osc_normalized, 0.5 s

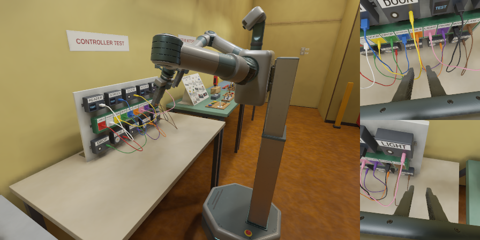R 585 2 323, 45 1 -89, 0 -100 0, 33. L 537 321 274, 46 -1 -89, 0 -100 1, 33. Base. Camera -107 1194 564, 45 -82 -35, -88 -48 1

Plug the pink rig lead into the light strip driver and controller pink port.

[-0.341, -0.473, -0.289, -0.002, 0.076, 0.002, 0.37, -0.167, 0.788, -0.117, 0.001, 0.083, 0.005, 0.37, 0.000, 0.000, 0.000]
